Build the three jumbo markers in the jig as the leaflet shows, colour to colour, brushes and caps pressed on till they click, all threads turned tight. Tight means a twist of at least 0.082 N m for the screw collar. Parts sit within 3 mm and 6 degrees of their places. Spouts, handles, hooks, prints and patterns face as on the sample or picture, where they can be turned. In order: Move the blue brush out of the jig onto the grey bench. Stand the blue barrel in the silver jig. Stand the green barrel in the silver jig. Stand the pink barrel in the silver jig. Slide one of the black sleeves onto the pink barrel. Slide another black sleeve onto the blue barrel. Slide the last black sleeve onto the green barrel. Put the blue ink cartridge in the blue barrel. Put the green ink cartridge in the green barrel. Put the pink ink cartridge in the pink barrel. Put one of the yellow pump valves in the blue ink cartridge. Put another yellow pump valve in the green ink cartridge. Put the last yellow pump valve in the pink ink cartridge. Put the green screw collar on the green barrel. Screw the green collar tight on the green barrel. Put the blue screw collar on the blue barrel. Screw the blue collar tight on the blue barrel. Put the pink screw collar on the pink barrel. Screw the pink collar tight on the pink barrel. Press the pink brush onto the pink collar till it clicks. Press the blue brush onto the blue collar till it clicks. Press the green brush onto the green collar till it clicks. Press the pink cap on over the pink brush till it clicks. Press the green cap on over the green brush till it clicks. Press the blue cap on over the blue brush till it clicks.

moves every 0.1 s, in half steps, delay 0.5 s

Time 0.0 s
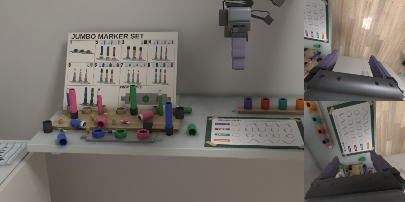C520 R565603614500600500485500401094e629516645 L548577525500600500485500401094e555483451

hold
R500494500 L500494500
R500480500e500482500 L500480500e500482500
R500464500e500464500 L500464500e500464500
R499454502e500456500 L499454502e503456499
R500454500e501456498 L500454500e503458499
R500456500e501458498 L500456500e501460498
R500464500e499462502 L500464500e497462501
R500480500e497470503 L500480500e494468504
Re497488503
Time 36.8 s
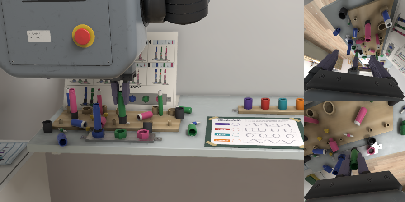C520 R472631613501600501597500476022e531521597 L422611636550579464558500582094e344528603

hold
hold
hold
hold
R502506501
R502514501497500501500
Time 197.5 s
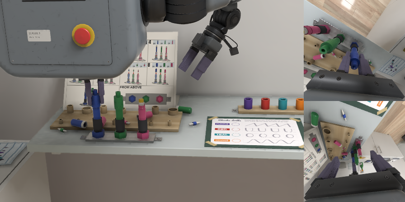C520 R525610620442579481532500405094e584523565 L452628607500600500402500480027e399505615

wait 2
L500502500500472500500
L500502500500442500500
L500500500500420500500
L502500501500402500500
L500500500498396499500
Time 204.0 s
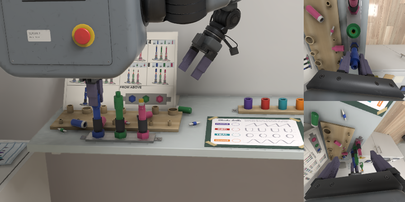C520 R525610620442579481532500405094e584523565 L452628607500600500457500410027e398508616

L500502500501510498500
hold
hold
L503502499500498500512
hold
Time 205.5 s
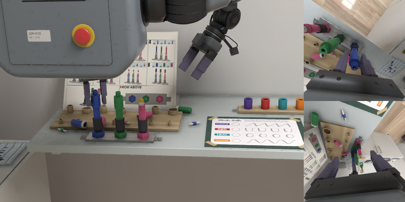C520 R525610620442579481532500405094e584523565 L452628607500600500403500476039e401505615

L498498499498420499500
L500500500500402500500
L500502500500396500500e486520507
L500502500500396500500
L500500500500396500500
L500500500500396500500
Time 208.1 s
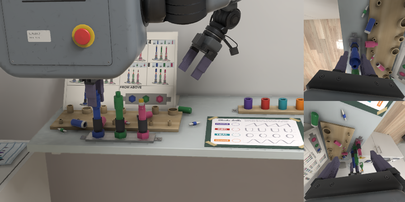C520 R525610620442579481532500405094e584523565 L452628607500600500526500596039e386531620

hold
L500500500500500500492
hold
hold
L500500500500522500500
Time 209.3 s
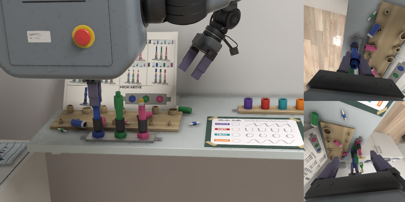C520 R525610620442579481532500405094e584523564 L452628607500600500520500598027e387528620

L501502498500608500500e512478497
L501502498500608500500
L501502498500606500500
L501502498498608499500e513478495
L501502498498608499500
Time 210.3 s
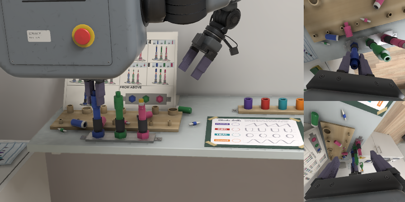C520 R525610620442579481532500405094e584523565 L452628607500600500578500437027e393515618

L501502498498608499500e511490496
L501500498500606500500e500502500
L501500498500606500500
L500500500498604499500e495506502
L500500500498584499500
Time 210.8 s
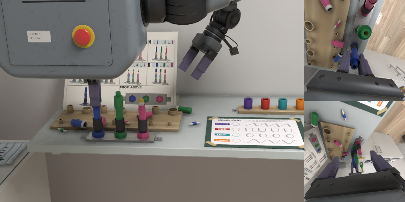C520 R525610620442579481532500405094e584523565 L452628607500600500485500401027e397509617

L501500498498558499500
L501500498500530500500
hold
L500500500498502499500
hold
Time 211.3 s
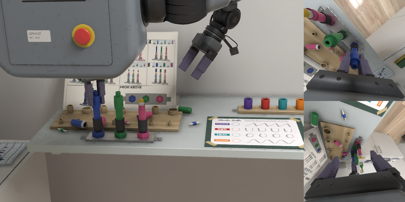C520 R525610620442579481532500405094e584523565 L452628607500600500412500452027e399508616

hold
L501500498500498500512
hold
hold
hold
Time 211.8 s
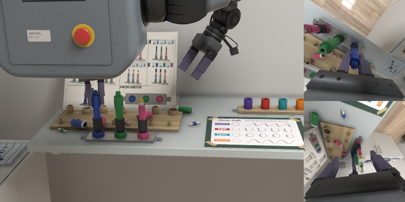C520 R525610620442579481532500405094e584523565 L452629607500600500402500478027e399507616

hold
hold
hold
hold
L499500502499474502500
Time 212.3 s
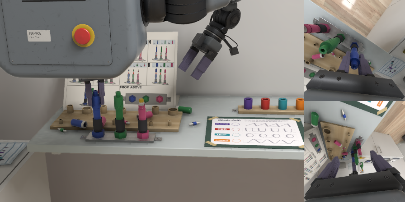C520 R525610620442579481532500405094e584523565 L452629607500600500403500477032e399507616

L499500502497444501500
L500500500498420499500
L498500499500404500500
L500500500500398500500
L500500500500396500500
L500500500499394502500e489518504
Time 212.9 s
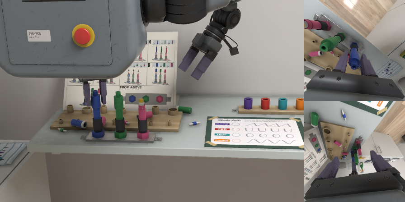C520 R525610620442579481532500405094e584523565 L452629607500600500405500469039e399507616

L500500500499394502500
L500500500502394501500
L500500500502396501500
L500502500500396500500e489520504
L500502500500394500500
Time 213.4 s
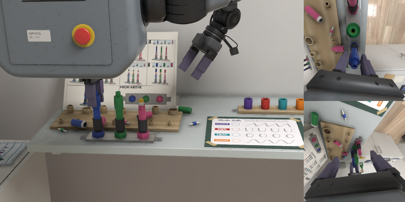C520 R525610620442579481532500405094e584523565 L452628607501600499465499406039e393514618

L502500501500396500500
L500500500500396500500
L500500500500396500500e493516501
L500500500500394500500
L500500500499396502500
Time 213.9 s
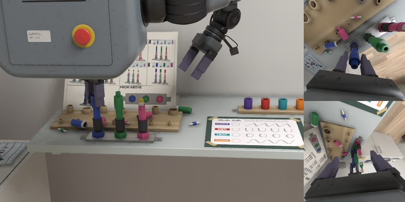C520 R525610620442579481532500405094e584523565 L452629607500600500561499421039e390520619

L500500500499396502500
L500500500500394500500e493514501
L500500500500396500500
L500500500500396500500e500502500
L500500500500398500500e507490499
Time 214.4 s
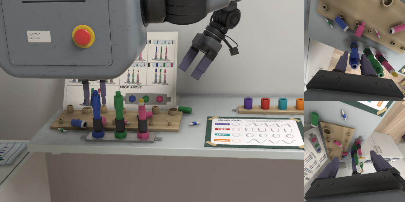C520 R525610620442579481532500405094e584523565 L452629607501600500598499520039e387526620

L500500500499412502500
L500500500499434502482
L500500500500464500500
L500500500500488500500
hold
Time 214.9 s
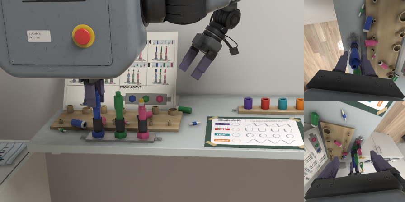C520 R525610620442579481532500405094e584523565 L452629607500600500544500590039e386530620

L500500500
hold
L500500500500500500492
hold
hold
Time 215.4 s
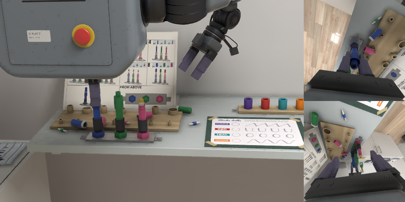C520 R525610620442579481532500405094e584523565 L452629607500600500494500600028e386531620

L500500500500522500500
L500500500500548500500e504488500
L500502500500574500500
L500502500500596500500
L500502500500606500500e504478500
L500502500500608500500
L500502500500606500500e510478498
L500502500500606500500
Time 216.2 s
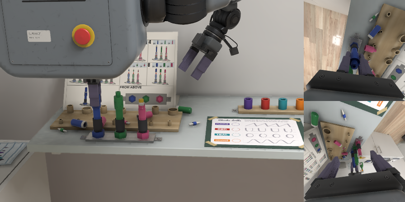C520 R525610620442579481532500405094e584523565 L452629607499600500512500599027e387529620

L501502498500608500500
L501502498500608500500e512474497
L500502500498608499500
L500502500498606499500
L501502498500606500500
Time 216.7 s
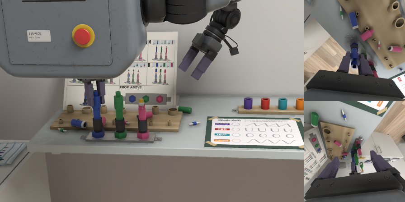C520 R525610620442579481532500405094e584523565 L452629607500600500589500545027e389524620

L501502498500608500500e518478495
L499502497500608500500
L498502499498608499500
L500502500498608499500e517474492
L501502498500608500500
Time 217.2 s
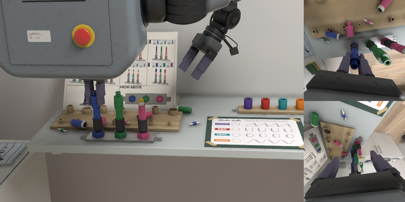C520 R525610620442579481532500405094e584523565 L452629607500600500589500455027e392518619

L501502498500608500500
L500502500500608500500
L500502500500606500500e503498499
L500502500500602500500
L500502500500582500500
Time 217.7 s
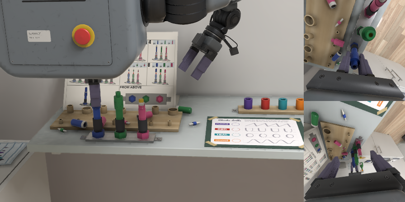C520 R525610620442579481532500405094e584523565 L452629607500600500496500400027e396511617

L500502500500558500500
L500500500500532500500
hold
hold
L500500500500500500512
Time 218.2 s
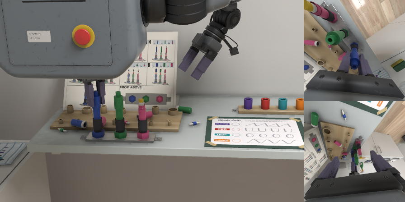C520 R525610620442579481532500405094e584523565 L452629607500600500413500451027e399508616

hold
hold
hold
hold
hold
hold
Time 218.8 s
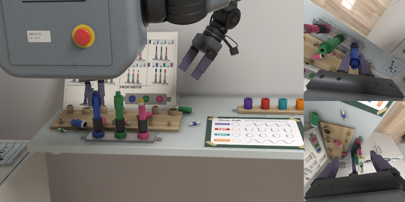C520 R525610620442579481532500405094e584523565 L452629607500600500403500478027e400506615

hold
L500500500500472500500
L501500498500442500500
L501500498500420500500
L498500499499404502500
L499500502500396500500
L500500500502394501500e486520507
L500502500500394500500
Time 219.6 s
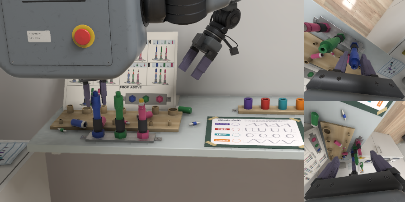C520 R525610620442579481532500405094e584523565 L452629607500600500405500469039e399507616

L502500501500394500500
L498500499500394500500e489520504
L500500500500396500500
L500500500500396500500
L500500500500394500500
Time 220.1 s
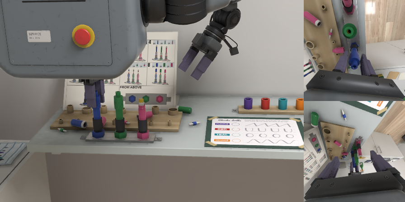C520 R525610620442579481532500405094e584523565 L452629607500600500466500406039e395513618

L500500500500394500500e495520502
L500500500500394500500
L500500500500394500500
L500500500500396500500
L500500500500396500500e500516500
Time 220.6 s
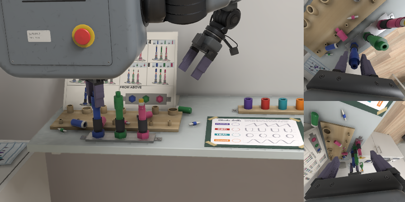C520 R525610620442579481532500405094e584523565 L452629607500600500562500421039e391519619

L500502500500394500500
L500500500500394500500
L500500500500396500500
L500500500500396500500e500514500
L500500500500398500500e504498500
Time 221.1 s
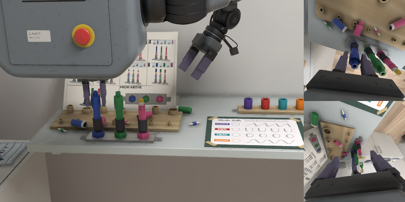C520 R525610620442579481532500405094e584523565 L452629607501600500599499512039e388526620

L500500500500412500500e504488500
L500500500500432500480
L500500500500462500500
hold
hold
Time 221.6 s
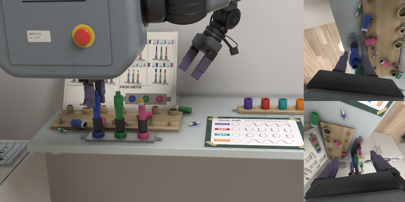C520 R525610620442579481532500405094e584523565 L452629607500600501542499591039e386530620

hold
hold
hold
hold
L500500500500522500500
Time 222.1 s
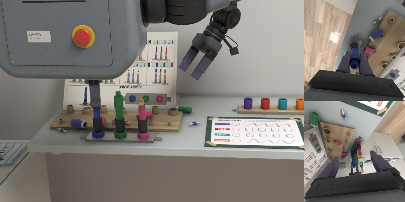C520 R525610620442579481532500405094e584523564 L452629607500600501492499600028e387530620

L500502500499548502500
L500502500499574502500e506482501
L500502500500596500500
L498502499500604500500
L500502500500606500500e510476498
L500502500500608500500
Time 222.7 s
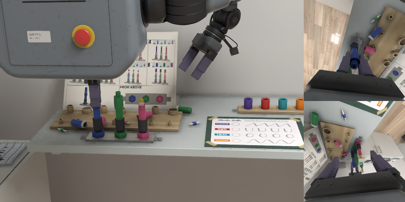C520 R525610620442579481532500405094e584523564 L452629607500600501504499600027e387530620

L500502500500608500500
L501502498500608500500e517478497
L501502498500608500500
L501502498500608500500
L501502498500608500500
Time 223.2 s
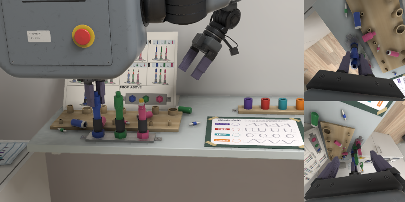C520 R525610620442579481532500405094e584523565 L452629607500600500583500556027e389524620

L501502498500608500500e516476494
L500502500500608500500
L501502498500606500500
L501502498500606500500e516476494
L501502498500608500500
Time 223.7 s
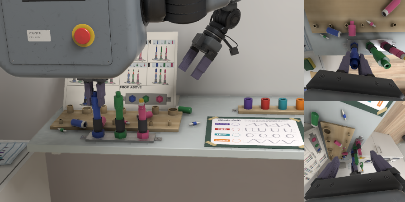C520 R525610620442579481532500405094e584523565 L452629607500600500590500457027e392518619

L500502500498608499500
L500502500499608502500
L501502498500608500500e505496498
L501502498500606500500
L500502500500602500500e497506503
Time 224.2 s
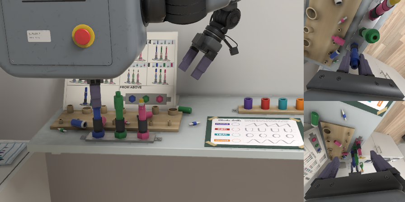C520 R525610620442579481532500405094e584523565 L452629607500600501519501402027e396512617

L500502500500584500500
L503502499500560500500
L502500501500532500500
hold
L500500500500502500490
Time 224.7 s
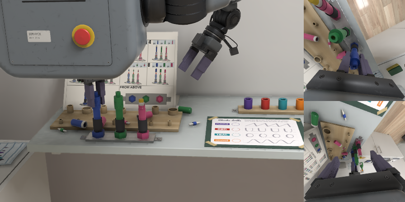C520 R525610620442579481532500405094e584523565 L452629607500600501419500441028e399508616

hold
hold
hold
hold
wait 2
L500500500500502500512
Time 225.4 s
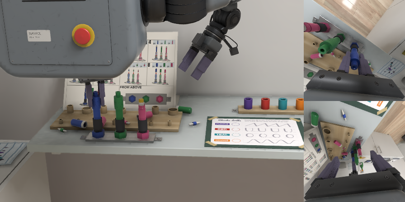C520 R525610620442579481532500405094e584523565 L452629607500600500403500474027e399508616

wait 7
L499500502498474499500
L499500502498446499500
L499500502498424499500
L500500500500408500500
L500500500500402500500
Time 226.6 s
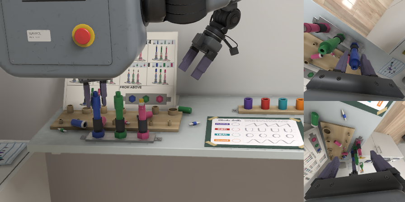C520 R525610620442579481532500405094e584523565 L452629607500600500403500475039e399508616

L500500500500400500500
L500500500500400500500
L502500501500400500500
L500500500500400500500e492520503
L500500500500402500500
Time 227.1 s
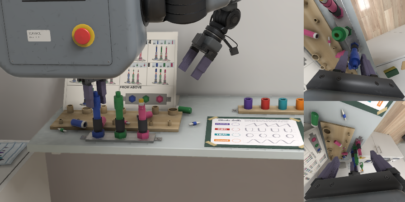C520 R525610620442579481532500405094e584523565 L452629607501600499438500421039e395512618

L500500500500402500500
L500500500500400500500e495516502
L500500500500400500500
L500500500500404500500
L500500500500418500500
